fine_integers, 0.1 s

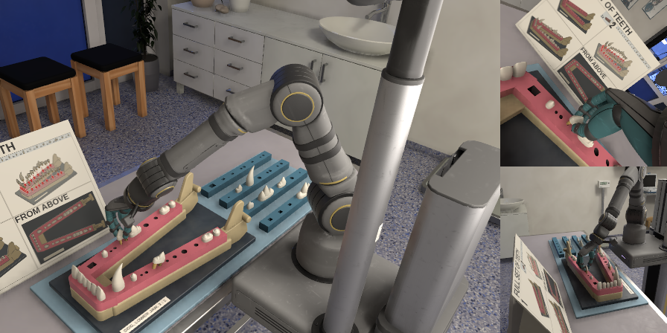R 436 264 913, 0 0 -100, 99 12 0, 8, tips 13 29 105, 20 50 106, 5 50 106. Base. Camera -247 708 1608, 51 -67 -54, -77 -64 7
43553,26364,91282,-20830,-23509,83,844,1262,2893,10452,1966,4983,10569,540,5010,10565,0,0,0

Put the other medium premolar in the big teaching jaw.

43572,26371,90537,-20826,-23511,79,0,1351,3712,10185,1892,4541,10438,504,4630,10380,-2,1,0
